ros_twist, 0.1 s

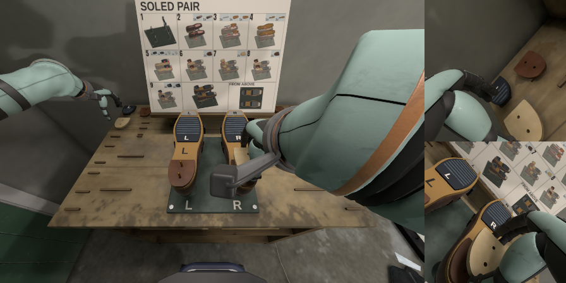R 382 -68 196, 0 0 -100, 100 3 0, 55, tips 13 5 105, 18 73 106, 3 73 105. L 683 384 73, -1 -1 -100, -100 4 1, 68, tips 12 1 105, 18 -79 106, 3 -80 106. Base. Head 0 33. Camera 237 2 420, 64 0 -77, 0 -100 0

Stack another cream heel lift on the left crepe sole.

right_twist: {linear: {x: -0.010, y: 0.005, z: -0.015}, angular: {x: 0.00, y: 0.00, z: 0.00}}
right_gripper: {position: 0.040}
right_thumb: {thumb_x: 0.000, thumb_y: 0.000, thumb_z: 0.000}
right_index: {index_x: 0.000, index_y: 0.000, index_z: 0.000}
right_middle: {middle_x: 0.000, middle_y: 0.000, middle_z: 0.000}
left_twist: {linear: {x: 0.009, y: 0.005, z: -0.014}, angular: {x: 0.00, y: 0.00, z: 0.00}}
left_gripper: {position: 0.068}
left_thumb: {thumb_x: 0.000, thumb_y: 0.000, thumb_z: 0.000}
left_index: {index_x: 0.000, index_y: 0.000, index_z: 0.000}
left_middle: {middle_x: 0.000, middle_y: 0.000, middle_z: 0.000}
cmd_vel: {linear: {x: 0.000, y: 0.000}, angular: {z: 0.00}}
head: {pan: 0.00, tilt: 0.00}
